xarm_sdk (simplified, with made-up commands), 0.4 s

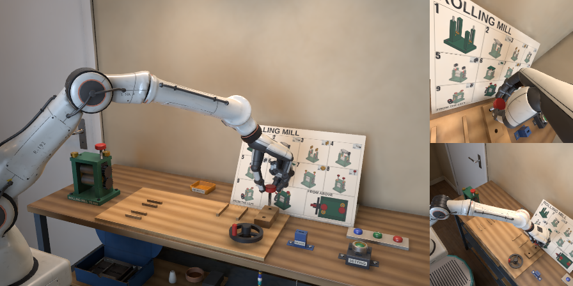R 678 -484 117, 0 0 -100, 72 -69 0, 29, tips 22 41 176, 34 91 178, 9 93 178, -14 58 81, -31 58 74. Base. Camera -478 -842 609, 87 42 -28, 43 -90 0
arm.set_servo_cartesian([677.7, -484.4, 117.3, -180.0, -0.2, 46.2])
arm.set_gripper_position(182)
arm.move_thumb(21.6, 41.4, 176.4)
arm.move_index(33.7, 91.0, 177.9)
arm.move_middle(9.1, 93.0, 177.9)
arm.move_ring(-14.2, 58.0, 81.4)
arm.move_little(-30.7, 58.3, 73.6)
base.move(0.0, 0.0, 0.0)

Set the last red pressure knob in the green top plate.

arm.set_servo_cartesian([697.1, -417.2, 182.2, -181.3, -0.1, 59.5])
arm.set_gripper_position(85)
arm.move_thumb(23.7, 62.5, 170.4)
arm.move_index(32.2, 81.5, 174.9)
arm.move_middle(8.0, 82.0, 173.9)
arm.move_ring(-14.7, 60.9, 79.5)
arm.move_little(-30.4, 58.8, 72.4)
base.move(0.1, -0.1, 0.0)
